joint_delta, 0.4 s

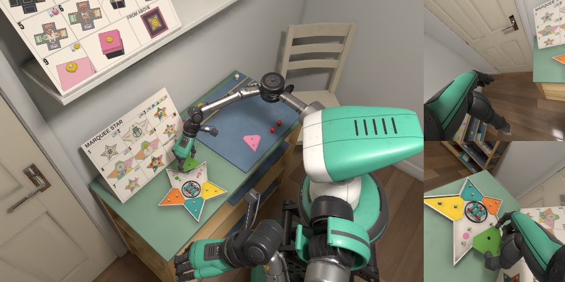R joints 108 41 -104 80 120 -54 -43, 598 -121 65, -2 -3 -100, 32 95 -4, 40, tips 16 11 116, 15 87 119, 6 45 65, -10 41 58, -22 41 53. L joints 138 78 -67 107 92 -115 37, 382 371 427, 0 0 -100, -99 -16 0, 96, tips 15 12 123, 21 -106 124, 4 -106 125, -13 -107 122, -28 -104 102. Torso joints 182. Base. Camera 316 587 1158, 15 -61 -78, -97 -23 0

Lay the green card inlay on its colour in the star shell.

R423299568218576345217485t500504499i501492500m500500500r500500500l501499500 L500500500501501499502500 B500500500
